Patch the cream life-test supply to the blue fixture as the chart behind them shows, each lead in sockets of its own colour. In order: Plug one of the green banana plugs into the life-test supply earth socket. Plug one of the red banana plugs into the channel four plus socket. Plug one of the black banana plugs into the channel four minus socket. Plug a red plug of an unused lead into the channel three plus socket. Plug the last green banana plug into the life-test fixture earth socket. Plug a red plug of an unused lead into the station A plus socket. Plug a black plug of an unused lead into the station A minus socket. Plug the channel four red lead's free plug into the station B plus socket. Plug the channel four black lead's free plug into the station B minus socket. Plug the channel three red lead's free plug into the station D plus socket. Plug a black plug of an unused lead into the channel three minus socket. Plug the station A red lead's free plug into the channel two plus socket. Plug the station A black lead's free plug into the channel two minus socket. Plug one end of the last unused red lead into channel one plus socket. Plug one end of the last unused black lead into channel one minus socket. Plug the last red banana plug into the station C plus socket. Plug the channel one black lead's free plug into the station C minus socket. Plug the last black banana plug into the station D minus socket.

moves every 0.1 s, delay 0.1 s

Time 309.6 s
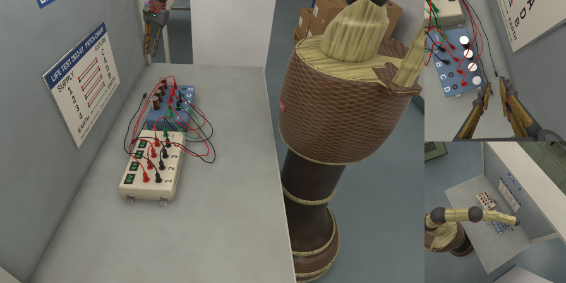C543 R431626530474596486407479530022e528499495

R475538502515491490500
R481544501514492490500
R486547500513492491500
R493546500509494494500
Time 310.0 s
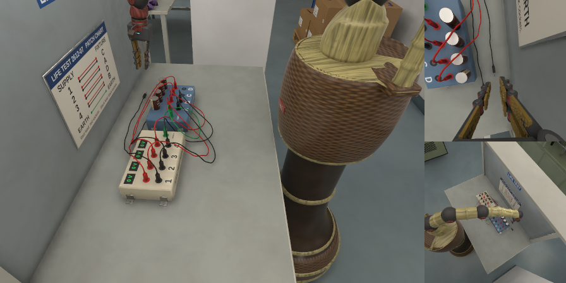C543 R420643531490599503402490514022e513519491

R497541500505497497500
R501534500
R502528499
R503521499501500501500
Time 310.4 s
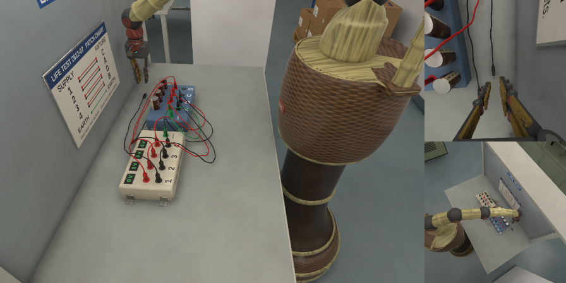C543 R418660531495599509401494510022e507538489

R502514499e493515501
R502507498e493509502
hold
hold
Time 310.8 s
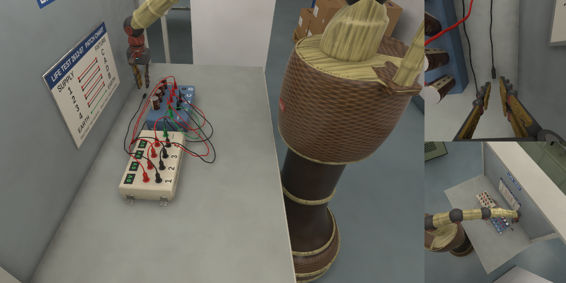C543 R418666531494599510401493510022e506542489

hold
hold
hold
hold
R501505490
